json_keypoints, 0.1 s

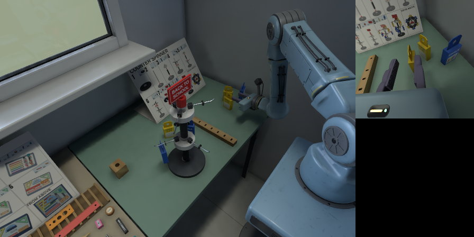R 494 -287 104, 97 -16 -17, -16 -99 0, 35. Base. Camera 126 475 738, 54 -49 -69, -73 -68 -8
{"arm": {"points": [377.4, -267.8, 124.0, 498.6, -259.9, 103.8, 489.6, -314.5, 103.9]}, "base": [0.0, 0.0, 0.000]}

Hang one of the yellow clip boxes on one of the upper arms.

{"arm": {"points": [377.9, -267.9, 118.8, 499.1, -259.9, 98.4, 490.0, -314.5, 98.5]}, "base": [0.0, 0.1, 0.000]}
